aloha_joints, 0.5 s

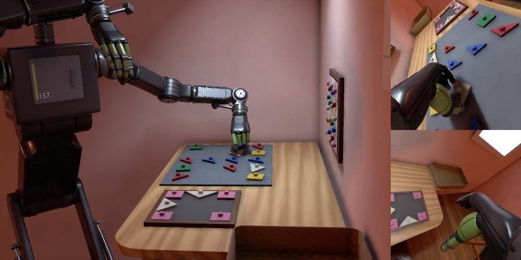R joints 117 6 -81 97 -99 98 -91, 420 75 1197, 0 0 -100, 100 0 0, 96, tips 15 -12 123, 21 106 124, 4 106 125, -13 107 122, -28 104 102. L joints -33 56 50 54 97 -89 -101, 172 667 810, -1 0 -100, -76 65 1, 14, tips 17 -26 106, 17 -68 107, 7 -43 74, -10 -40 66, -22 -39 60. Torso joints 440. Base. Camera 1556 -438 1311, -81 54 -23, 56 83 -6
[-0.578, 0.982, 0.874, 0.941, 1.693, -1.554, -1.754, 0.15, 0.017, -0.026, 0.106, 0.017, -0.068, 0.107, 0.007, -0.043, 0.074, -0.010, -0.040, 0.066, -0.022, -0.039, 0.060, 2.050, 0.106, -1.421, 1.689, -1.721, 1.718, -1.582, 1.00, 0.015, -0.012, 0.123, 0.021, 0.106, 0.124, 0.004, 0.106, 0.125, -0.013, 0.107, 0.122, -0.028, 0.104, 0.102, 0.440, 0.000, 0.000, 0.000]

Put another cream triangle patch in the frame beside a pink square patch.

[-0.542, 0.974, 0.833, 0.908, 1.683, -1.535, -1.783, 0.05, 0.017, -0.031, 0.106, 0.018, -0.058, 0.108, 0.007, -0.043, 0.073, -0.010, -0.041, 0.066, -0.021, -0.039, 0.060, 2.050, 0.106, -1.421, 1.689, -1.721, 1.718, -1.582, 1.00, 0.015, -0.012, 0.123, 0.021, 0.106, 0.124, 0.004, 0.106, 0.125, -0.013, 0.107, 0.122, -0.028, 0.104, 0.102, 0.440, 0.000, 0.000, 0.000]
